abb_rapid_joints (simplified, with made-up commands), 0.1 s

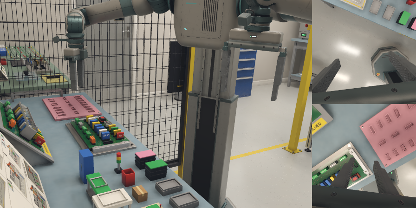R joints 37 73 -48 124 73 -89 117, 439 -424 170, 0 0 -100, -95 -31 0, 50. L joints 77 58 -71 114 -93 100 -125, 542 334 299, 0 0 -100, 0 -100 0, 128. Torso joints 884. Base. Camera 1381 531 514, -82 -48 -30, -52 86 4
T_ROB_R: MoveAbsJ [37.1,72.9,-48.4,123.7,73.1,-89.2,117.4], v10, fine, tool0;
T_ROB_R: g_MoveTo 50.0;
T_ROB_L: MoveAbsJ [76.7,57.9,-70.6,114.0,-93.2,100.0,-125.4], v10, fine, tool0;
T_ROB_L: g_MoveTo 128.0;
Set_torso [884.1];
Set_base [0.0,0.0,0.0];

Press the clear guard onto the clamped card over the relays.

T_ROB_R: MoveAbsJ [33.0,82.3,-48.2,120.6,76.7,-80.4,99.6], v400, fine, tool0;
T_ROB_L: MoveAbsJ [76.7,57.9,-70.6,113.9,-93.3,100.1,-125.4], v10, fine, tool0;
Set_base [0.0,-0.2,0.0];
